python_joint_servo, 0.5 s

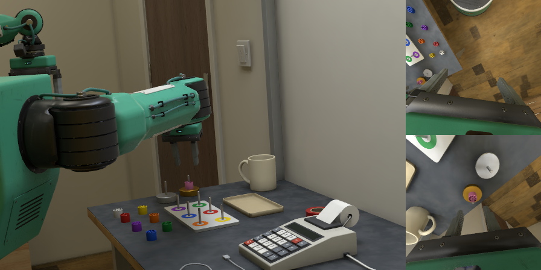R joints 90 13 -96 37 -91 73 -155, 869 -187 882, 26 0 -97, -1 100 0, 44. L joints 114 29 -94 86 -70 99 -122, 616 130 1101, 0 0 -100, 0 100 0, 110. Torso joints 547. Camera -977 -745 1278, 95 26 -17, 25 -97 -8
right.servo_j([1.579, 0.222, -1.683, 0.644, -1.591, 1.269, -2.711])
right.gripper.move(0.044)
left.servo_j([1.987, 0.511, -1.649, 1.505, -1.219, 1.719, -2.135])
left.gripper.move(0.110)
torso.move(0.547)

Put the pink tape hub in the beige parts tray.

right.servo_j([1.498, 0.198, -1.694, 0.597, -1.609, 1.189, -2.724])
left.servo_j([1.987, 0.512, -1.649, 1.506, -1.219, 1.719, -2.135])
